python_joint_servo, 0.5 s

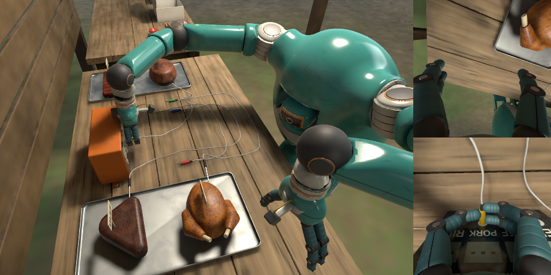R joints 105 60 -73 76 91 -89 -37, 618 -242 39, 5 -2 -100, 23 97 0, 3, tips 0 -10 129, 12 9 130, -12 11 130. L joints 106 88 -62 113 -74 98 -38, 450 288 140, 0 0 -100, 0 -100 0, 126, tips 0 75 145, 12 -74 147, -12 -74 147. Torso joints 400. Base. Camera 716 423 641, -36 -63 -69, -86 51 -1
right.servo_j([1.840, 1.052, -1.270, 1.323, 1.592, -1.545, -0.650])
right.gripper.move(0.003)
right.move_thumb(0.000, -0.010, 0.129)
right.move_index(0.012, 0.009, 0.130)
right.move_middle(-0.012, 0.011, 0.130)
left.servo_j([1.855, 1.536, -1.087, 1.976, -1.283, 1.708, -0.656])
left.gripper.move(0.126)
left.move_thumb(0.000, 0.075, 0.145)
left.move_index(0.012, -0.074, 0.147)
left.move_middle(-0.012, -0.074, 0.147)
torso.move(0.400)
base.move(0.000, 0.000, 0.000)

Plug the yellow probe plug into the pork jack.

right.servo_j([1.839, 1.053, -1.269, 1.328, 1.592, -1.545, -0.646])
right.gripper.move(0.010)
right.move_thumb(0.000, -0.016, 0.129)
right.move_index(0.012, 0.015, 0.130)
right.move_middle(-0.012, 0.015, 0.130)
